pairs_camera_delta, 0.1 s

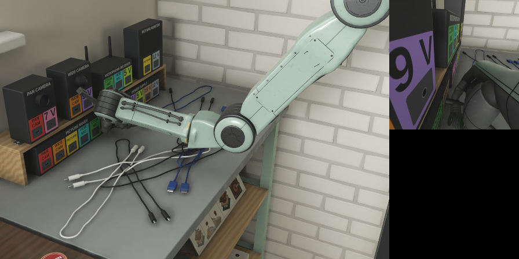R -262 -9 1496, -41 55 73, 55 -48 68, 0, tips 18 44 128, 24 67 133, 8 54 76, -14 51 67. Base. Camera 707, 2 -89 -46

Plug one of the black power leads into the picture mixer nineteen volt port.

position x=+2 y=+0 z=+0 rotation rx=+0.0 ry=+0.0 rz=+0.1 grip=+1 thumb thumb_x=+8 thumb_y=+28 thumb_z=-19 index index_x=+7 index_y=-29 index_z=-23 middle middle_x=+0 middle_y=+0 middle_z=+1 ring ring_x=+0 ring_y=+0 ring_z=+1 | base forward=+0 left=+0 turn_left=+0.0
